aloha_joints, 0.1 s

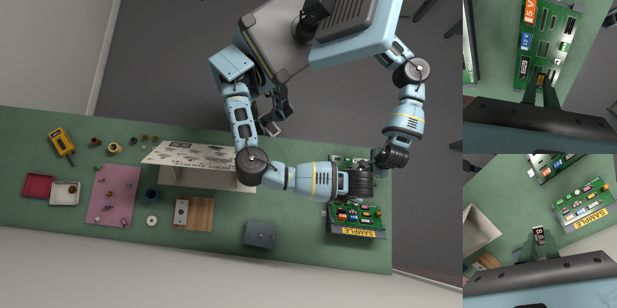R joints 128 32 -98 81 -75 95 -71, 549 -191 269, 0 -1 -100, 87 50 0, 18. L joints 106 11 -97 66 -89 82 -77, 572 58 79, -1 0 -100, -74 67 1, 14. Torso joints 465. Base. Camera 423 -543 1302, -18 13 -97, 58 81 0
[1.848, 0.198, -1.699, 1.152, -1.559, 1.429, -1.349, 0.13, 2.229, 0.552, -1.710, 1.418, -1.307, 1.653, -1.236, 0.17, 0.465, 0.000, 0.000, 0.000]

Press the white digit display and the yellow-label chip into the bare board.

[1.811, 0.178, -1.712, 1.099, -1.582, 1.391, -1.378, 0.00, 2.232, 0.551, -1.715, 1.417, -1.303, 1.651, -1.124, 0.00, 0.465, 0.000, 0.000, 0.000]
